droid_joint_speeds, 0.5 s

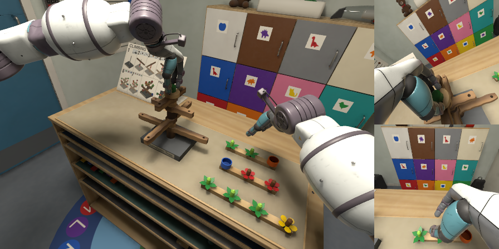R joints 128 56 -82 97 -109 58 -107, 898 -243 153, 14 48 -87, 96 -29 -1, 13, tips 21 35 153, 23 81 155, 9 55 93. L joints 144 34 -84 97 72 -90 68, 821 70 275, -1 -1 -100, -99 -12 1, 34, tips 22 -31 153, 33 -85 154, 9 -85 154. Torso joints 270. Base. Camera 277 -255 572, 73 34 -59, 46 -88 7

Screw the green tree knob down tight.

[0.00, 0.00, 0.00, 0.00, 0.00, 0.00, 0.00, 0.89, 0.000, 0.000, 0.000, 0.000, 0.000, 0.000, 0.000, 0.000, 0.000, 0.20, -0.39, -0.35, -0.39, 0.25, -0.73, 1.44, 0.79, -0.002, -0.009, 0.000, 0.000, 0.007, 0.001, 0.000, 0.008, 0.000, 0.000, 0.000, 0.000, 0.000]
